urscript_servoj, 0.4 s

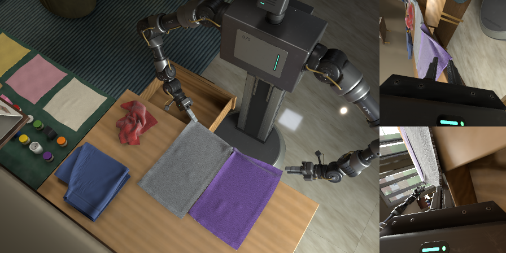R joints 13 58 -81 100 1 16 -65, 290 -210 818, 28 84 -47, -15 -44 -88, 3. L joints 15 68 -84 93 4 32 -62, 284 321 830, 28 -84 -47, -16 45 -88, 24. Torso joints 880. Base. Camera 1025 291 2482, -37 -27 -89, -55 84 -3
servoj([0.2252, 1.0127, -1.4082, 1.7397, 0.0224, 0.2824, -1.1368]) # right
rq_move(249) # right
servoj([0.2554, 1.1847, -1.4671, 1.6292, 0.0744, 0.5545, -1.0820]) # left
rq_move(200) # left
set_torso([0.880])
set_base([0.000, 0.000, 0.0000])

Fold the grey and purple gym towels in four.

servoj([0.2253, 1.0129, -1.4081, 1.7402, 0.0224, 0.2830, -1.1389]) # right
rq_move(255) # right
servoj([0.2197, 1.3353, -1.4137, 1.7877, 0.1204, 0.4610, -0.8941]) # left
rq_move(186) # left
set_base([0.000, 0.000, -0.0004])
